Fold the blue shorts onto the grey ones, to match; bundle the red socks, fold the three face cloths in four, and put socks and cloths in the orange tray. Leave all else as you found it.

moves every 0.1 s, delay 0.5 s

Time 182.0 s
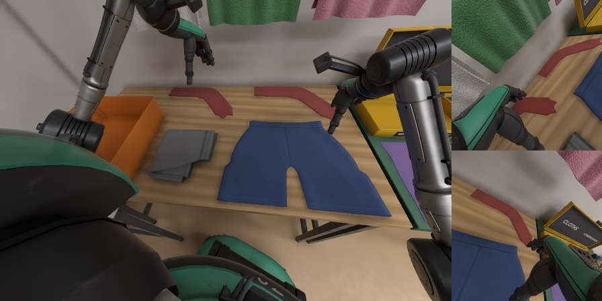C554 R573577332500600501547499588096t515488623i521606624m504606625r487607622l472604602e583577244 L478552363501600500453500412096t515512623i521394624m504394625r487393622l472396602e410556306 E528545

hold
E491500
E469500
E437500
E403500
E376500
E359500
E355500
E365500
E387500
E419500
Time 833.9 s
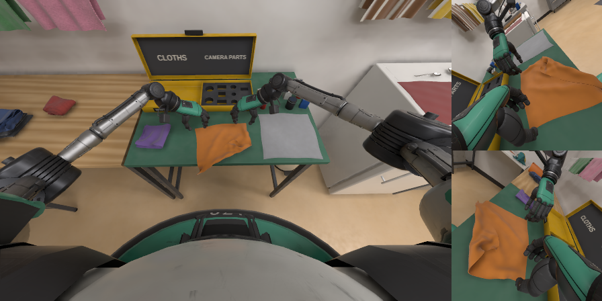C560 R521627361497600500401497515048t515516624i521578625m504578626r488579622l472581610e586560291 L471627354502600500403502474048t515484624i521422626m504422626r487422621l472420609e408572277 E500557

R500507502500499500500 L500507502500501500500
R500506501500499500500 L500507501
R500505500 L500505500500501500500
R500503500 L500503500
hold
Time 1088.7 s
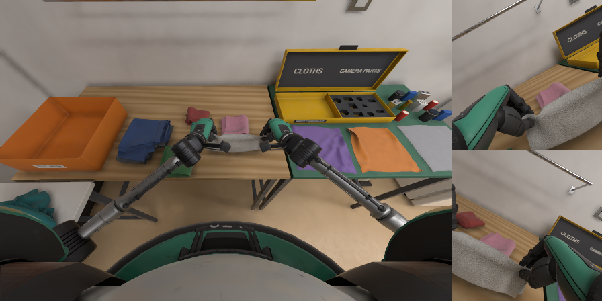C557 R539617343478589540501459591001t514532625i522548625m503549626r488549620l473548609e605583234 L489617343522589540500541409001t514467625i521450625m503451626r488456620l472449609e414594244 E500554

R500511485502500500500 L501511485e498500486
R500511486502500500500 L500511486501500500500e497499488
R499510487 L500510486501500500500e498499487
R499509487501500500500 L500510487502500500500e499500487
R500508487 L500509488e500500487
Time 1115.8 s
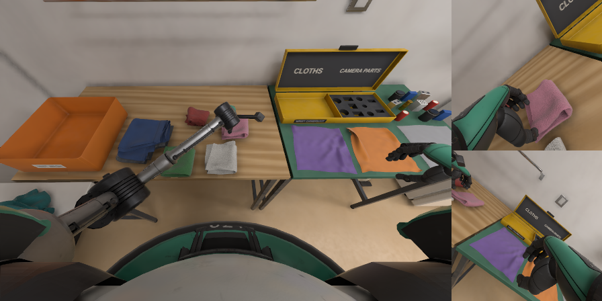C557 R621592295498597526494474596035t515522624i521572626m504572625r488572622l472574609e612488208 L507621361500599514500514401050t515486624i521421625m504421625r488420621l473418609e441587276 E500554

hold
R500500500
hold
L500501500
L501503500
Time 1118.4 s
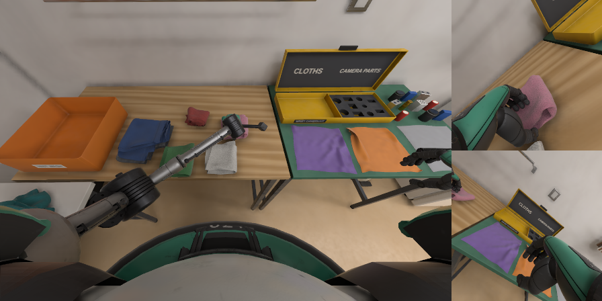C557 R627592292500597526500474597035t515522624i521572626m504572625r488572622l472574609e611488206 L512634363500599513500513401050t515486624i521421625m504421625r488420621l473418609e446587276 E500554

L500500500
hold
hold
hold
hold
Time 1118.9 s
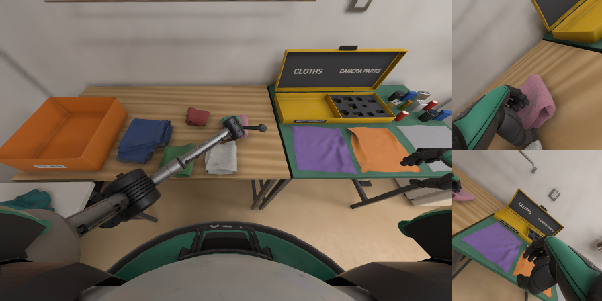C557 R627592292500597526500474597035t515522624i521572626m504572625r488572622l472574609e611488206 L512635363500599513500513401050t515486624i521421625m504420625r488420621l473418609e446588276 E500554

Li500501501m500501501
hold
L500502500
L500503500
hold
Li500499499
L500503500
L500504500
hold
Lm500499499
Lt500499500
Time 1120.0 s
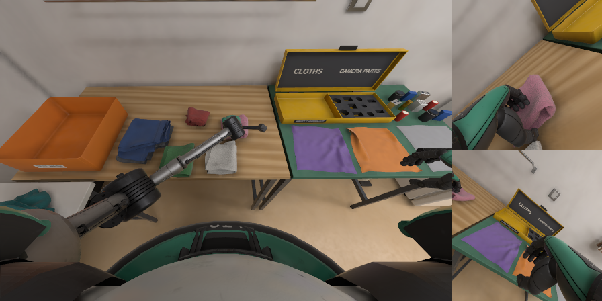C557 R627592292500597526500474597035t515522624i521572626m504572625r488572622l472574609e611488206 L512635363500599513500513401050t515486624i521421626m504421626r488420621l473418609e446588276 E500554

hold
Lt500499501
Lm500500501
L500503499500500500500r500500501
L500504499503500500500
L500504499504500500500t500500499i501499501
hold
Lm500500501
hold
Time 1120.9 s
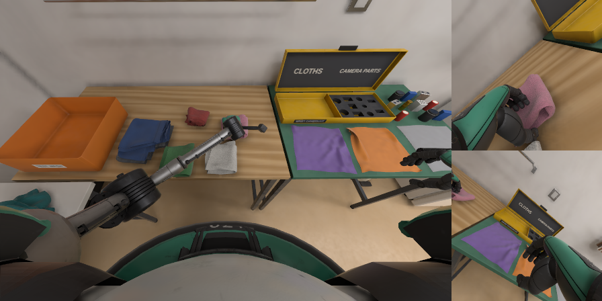C557 R627592292500597526500474597035t515522624i521572626m504572625r488572622l472574609e611488206 L512636363500599514500514401050t515486625i521421625m504421625r488420621l473418609e446588276 E500554

Lr500500499
Lt500495500i500505500m500505500r500505499l500505500
Lm500506500
Li500506499r500505500
L499503501t500496500i500507499m500506499r500505500l500505500
L499504502t500496500m500506499r500505500
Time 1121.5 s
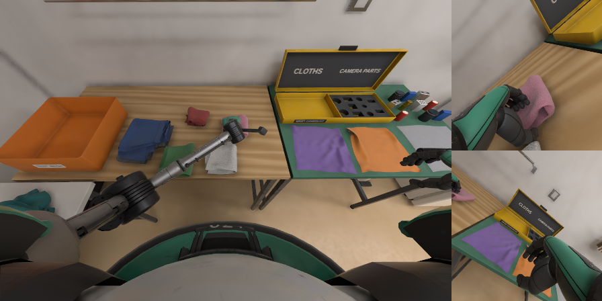C557 R627592292500597526500474597035t515522624i521572626m504572625r488572622l472574609e611488206 L512636363500598518500518402050t515486624i521420626m504421626r488420622l473418609e446588275 E500554

L499504503i500505500r500505500l500505500
L499503502t501496500i500505500m500505500r500505500l500505500
L499503502t501496500r500505500
L499504503t500496500i500505500m500504500r500505500l500505500
L499504503t500495500i500505500m500504500r500505500l500505500
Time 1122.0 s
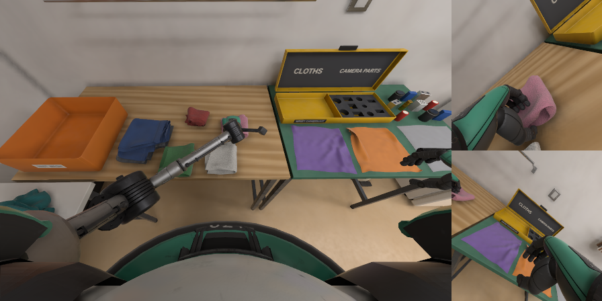C557 R627592292500597526500474597035t515522624i521572626m504572625r488572622l472574609e611488206 L512636363500598518500518402040t514481624i521426625m504426625r488427622l473426609e446588275 E500554

L499504503t500495500i500505500m500504500r500505500
L499504503t500495500i500505500m500504501r500505500l500505500
L499504503t500494500i500505500m500504501r500506500l499505500
L499504503t500494500i500505500m500504501r500506500l499505500
L499504503t500493500i500506500m500505501r500506500l500505500
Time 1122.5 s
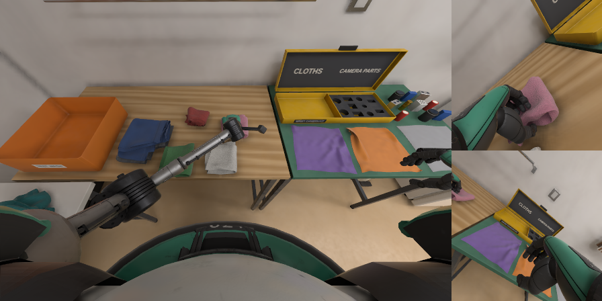C557 R627592292500597526500474597035t515522624i521572626m504572625r488572622l472574609e611488206 L512636365500598518500518402031t515477624i521432625m504431625r488433622l473433609e447588276 E500554

L499504503t500498499i500506500m500505500r500507499l500505500
L499504504i500506500m500505500r500507499l500505500
L499504504i500507500m500506500r500507499l500505500
L499504503i500507499m500505500r500506500l500505500
L499504503i500507499m500505500r500506500l500506500
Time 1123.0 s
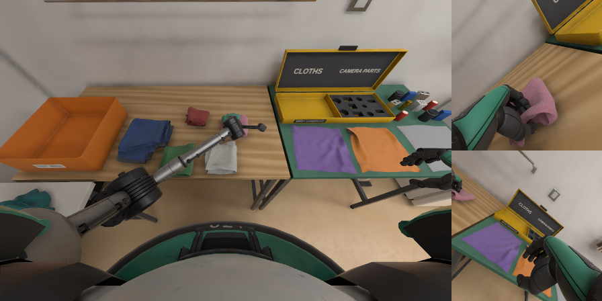C557 R627592292500597526500474597035t515522624i521572626m504572625r488572622l472574609e611488206 L512635367500598518500518402022t515475625i521437626m504437625r487439622l472440609e447587277 E500554

L499504503i500508499m500506500r500506500l500505500
Li500502499
Lm500506499
L499504500m500507499
Lt500484497i499508498m500504498
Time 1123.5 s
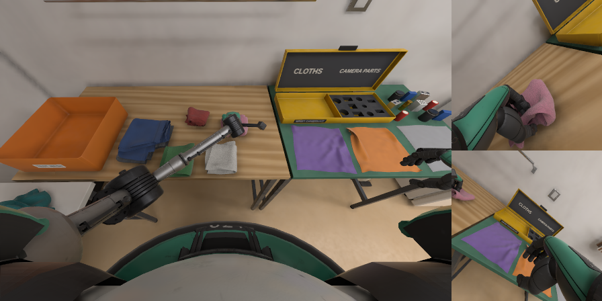C557 R627592292500597526500474597035t515522624i521572626m504572625r488572622l472574609e611488206 L512635368500598518500518402019t515479625i521445626m504444626r487448622l472448609e448586278 E500554

Lt501475494i499513496m501506496
Lt502466490i499517494m501508495
Lt503468490i499517493m501509495
hold
Lt502469490m501510496
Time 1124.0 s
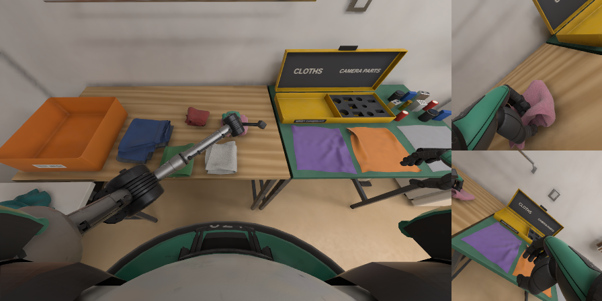C557 R627592292500597526500474597035t515522624i521572626m504572625r488572622l472574609e611488206 L512634369500598518500518402017t515479625i521446626m503447627r487452622l472451609e448586278 E500554

Lt502468489
Li494515494
Lt502467489
L500500501500500500500i495516493m501510495
L499500501i500517492
L499499501i501518492
L499496500500501500500
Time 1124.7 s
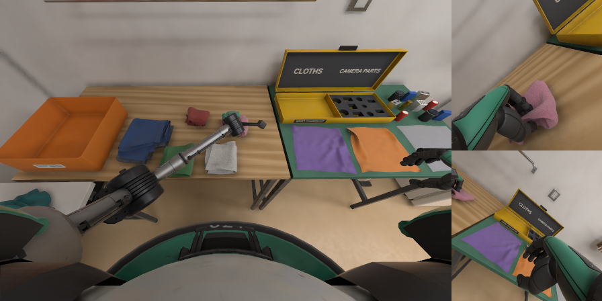C557 R627592292500597526500474597035t515522624i521572626m504572625r488572622l472574609e611488206 L512634369500598518500518402011t516475625i526450625m504449626r487452622l472451609e448586278 E500554

L499492501
L500490502
L500489503501500499500
L500488503
L500488503501500500500
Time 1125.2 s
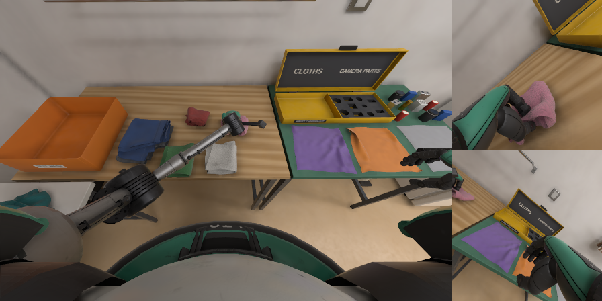C557 R627592292500597526500474597035t515522624i521572626m504572625r488572622l472574609e611488206 L512633369500598518500518402009t514473625i521449626m505449626r487451622l472451609e448586278 E500554

L501489503502500500500
L501490503
L500491503m499510495
L500491503501500500500
L500493503502500500500
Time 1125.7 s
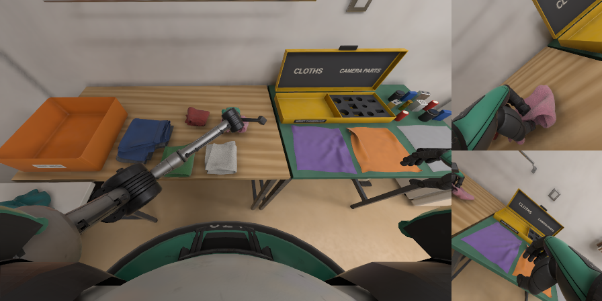C557 R627592292500597526500474597035t515522624i521572626m504572625r488572622l472574609e611488206 L512628370501598519499519402008t514472625i520449626m505449626r487451623l472451609e447585279 E500554

L500495502t504469489
hold
hold
hold
hold
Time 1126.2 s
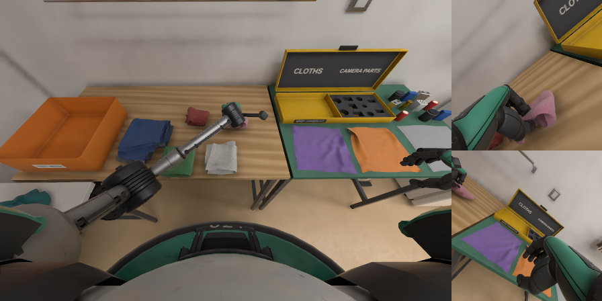C557 R627592292500597526500474597035t515522624i521572626m504572625r488572622l472574609e611488206 L512623371501598521499521402008t514472625i520449626m503450626r487451623l472451609e447584280 E500554

L499492502501499500500
L499484504
L499478504502499500500
L499478504
L498477504502500501500
L497477504503500501500m503510495e495494506
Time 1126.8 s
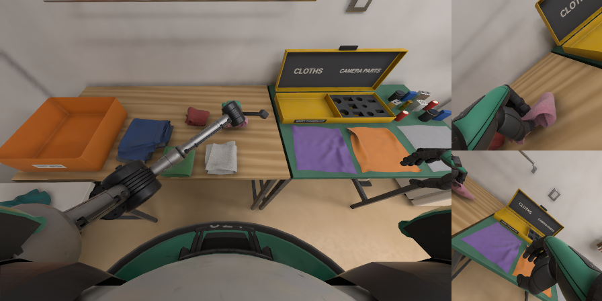C557 R627592292500597526500474597035t515522624i521572626m504572625r488572622l472574609e611488206 L512621372500597522499522403008t514472625i520449626m502450626r487451623l472451609e447584280 E500554

L496476503
L495477502502500500500
L493477501502500500500
L490477500502500500500
L486477499502500500500
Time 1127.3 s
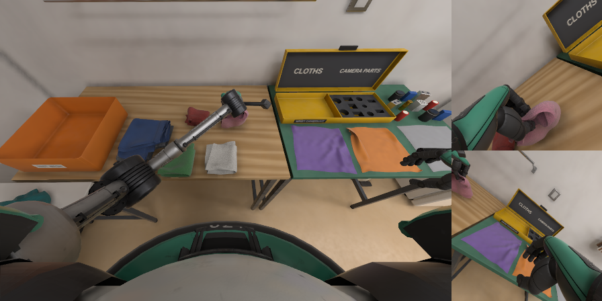C557 R627592292500597526500474597035t515522624i521572626m504572625r488572622l472574609e611488206 L511610375500597526499526403008t514472625i520449626m503450626r487451623l472451609e446582283 E500554

L481477499502501500500
L475477499502502500500
L470477499502502500500
L467478498502502500500
L466480498502502500500e470496496
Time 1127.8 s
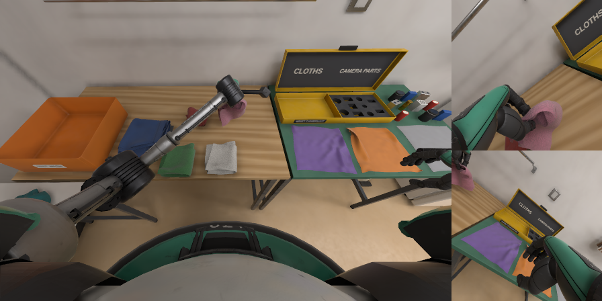C557 R627592292500597526500474597035t515522624i521572626m504572625r488572622l472574609e611488206 L506598375500596529499529404007t515472625i520449626m506449626r487451623l472451609e442580284 E500554

L464483498502502500500
L463485499501502500500
L464488498500502500500
L466490498500502500500
L467492499500502500500
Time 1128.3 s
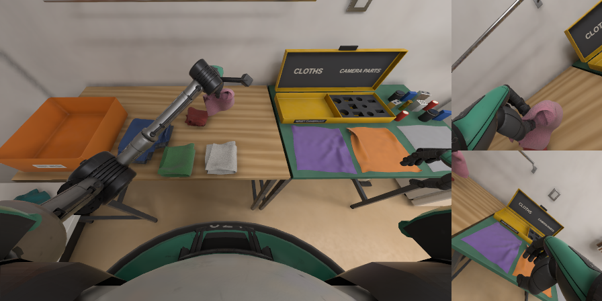C557 R627592292500597526500474597035t515522624i521572626m504572625r488572622l472574609e611488206 L491586374501594533496533406007t515471625i520448626m506449627r487451623l472451609e429579282 E500554

L467494499500502500500
L467495498500502500500
L468495498500503500500
L468495498500503499500
L468495499500502499500e477490487
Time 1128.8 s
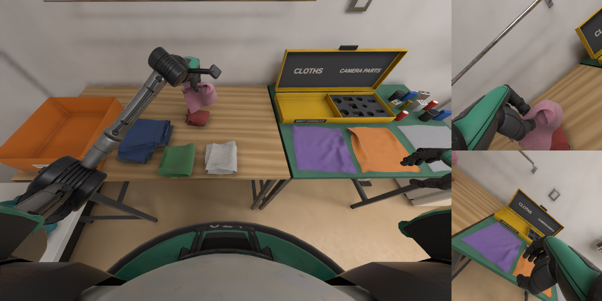C557 R627592292500597526500474597035t515522624i521572626m504572625r488572622l472574609e611488206 L472580374502594534492534406007t515471625i520448626m506449627r487451623l472451609e414577278 E500554

L469496499500502500500
L469496498500502500500
L471497498500502500500
L472497498501502500500
L473498499500503500500
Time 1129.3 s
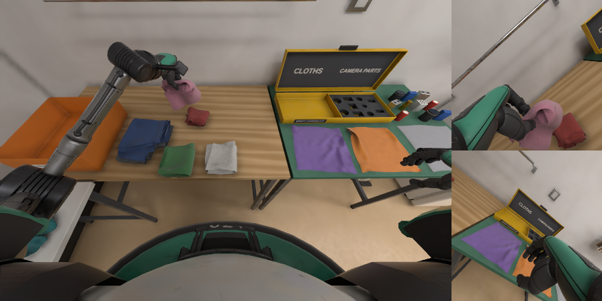C557 R627592292500597526500474597035t515522624i521572626m504572625r488572622l472574609e611488206 L455577373504594534488534407007t516471625i520448626m506449627r487451623l472451609e402574271 E500554

L474498499
L475499499500502500500
L477499498
L479499498500502500500
L482499499
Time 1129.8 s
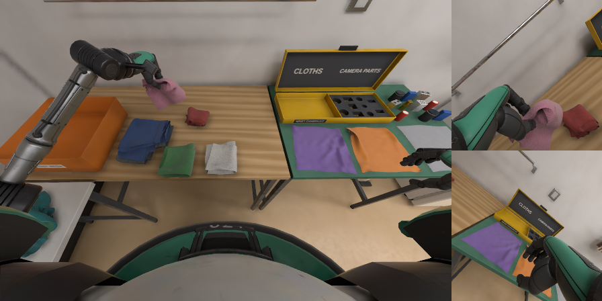C557 R627592292500597526500474597035t515522624i521572626m504572625r488572622l472574609e611488206 L440576372506594534484534407007t516471625i520448626m506449627r487451623l472451609e393569264 E500554

L489499499500501500500
L496500500
hold
hold
hold
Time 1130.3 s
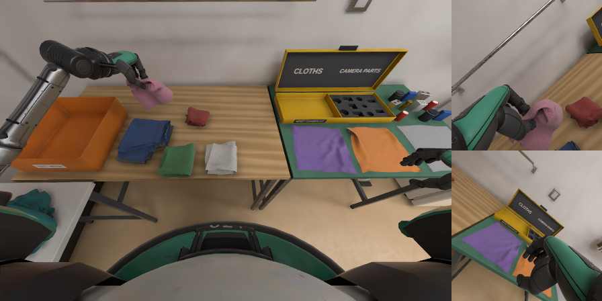C557 R627592292500597526500474597035t515522624i521572626m504572625r488572622l472574609e611488206 L428576371507594533481534408007t516471625i520448626m506450626r487451623l472451609e388565259 E500554

hold
B504506505
L500499500 B510517513
B517529522
B523539530
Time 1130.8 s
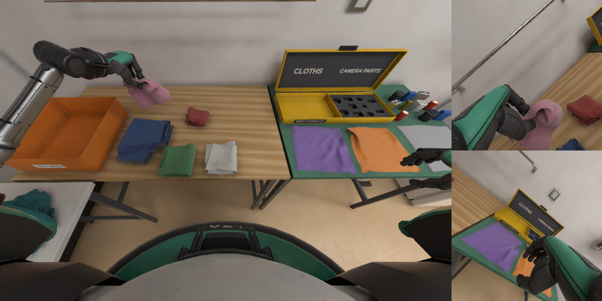C557 R627592292500597526500474597035t515522624i521572626m504572625r488572622l472574609e611488206 L427576371507594533480534408007t516471625i520448626m506450626r487451623l472451609e387565259 E500554

B528548537
B530553540
B531554541
B530552540
B527547537
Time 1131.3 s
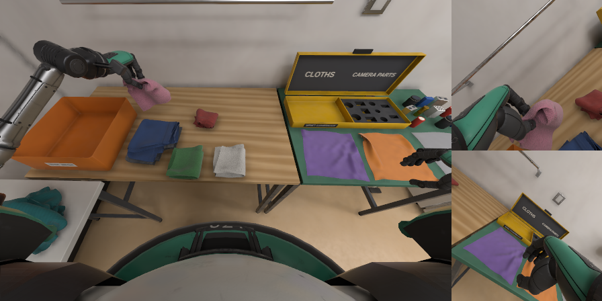C557 R627592292500596526500474596035t515522624i521572626m504572625r488572622l472574609e610488207 L427575372506594534480534408007t516471625i520448626m506449627r487451623l472451609e386565260 E500554

B523540531
B518530523
B511518514
hold
hold
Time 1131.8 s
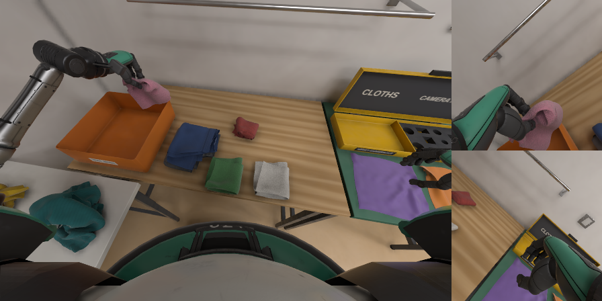C557 R627591292500597526500474597035t515522624i521572626m504572625r488572622l472574609e612488205 L428576371507594533480534408007t515471625i520448626m506449627r487451623l472451609e388564258 E500554

hold
hold
hold
hold
hold
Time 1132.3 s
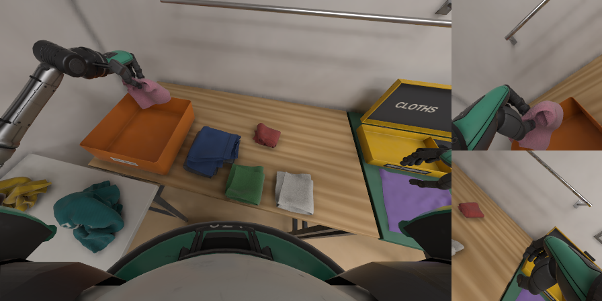C557 R627592292500597526500474597035t515522624i521572626m504572625r488572622l472574609e611488206 L427576371507594533480534408007t515471625i520448626m506449627r487451623l472451609e388564259 E500554

hold
hold
hold
hold
hold
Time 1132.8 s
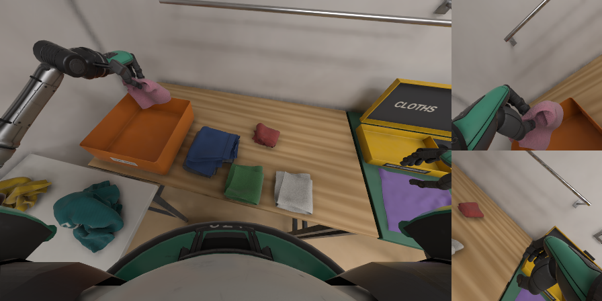C557 R627591292500597526500474597035t515522624i521572626m504572625r488572622l472574609e612488205 L428576371507594533480534408007t515471625i520448626m506449627r487451623l472451609e388564258 E500554

hold
hold
hold
hold
L494500504501501500500
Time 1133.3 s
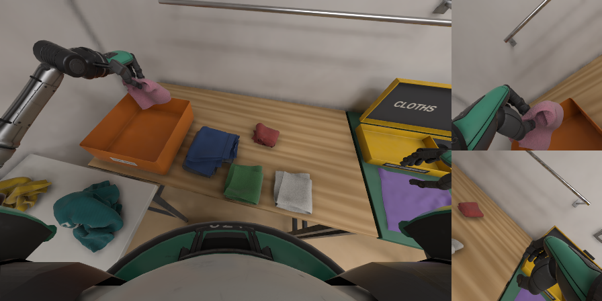C557 R627592292500597526500474597035t515522624i521572626m504572625r488572622l472574609e611488206 L428576371507594533480534408007t515471625i520448626m506449627r487451623l472451609e387564259 E500554

L487500508502502499500
L482501510502502499500
L481503511502503499500
L481504512503503499500
L480505513504503499500
